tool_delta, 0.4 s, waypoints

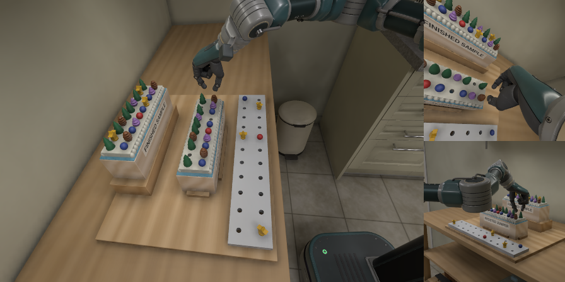R -41 355 524, -1 100 9, -92 -5 38, 8, tips 15 31 124, 15 65 125, 6 44 74, -10 40 66, -22 39 59. Camera 518, -7 75 66, 100 10 0

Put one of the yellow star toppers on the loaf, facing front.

R440412538491485445502t500498500i499500500m500500501r500500501l501500500
